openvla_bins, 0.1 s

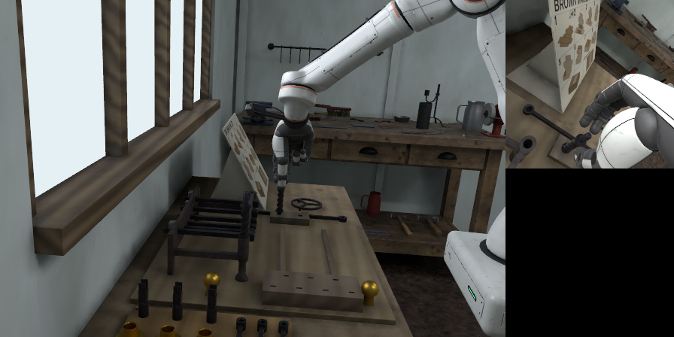R 80 30 1255, -5 97 26, 6 -25 97, 33, tips 21 39 176, 34 94 178, 9 93 178, -14 57 94, -31 56 84. Base. Camera 481, 5 -97 -26

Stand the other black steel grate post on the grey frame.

128 133 129 128 128 128 62 128 128 128 128 128 128 128 128 128 128 128 128 128 128 128 128 128 128
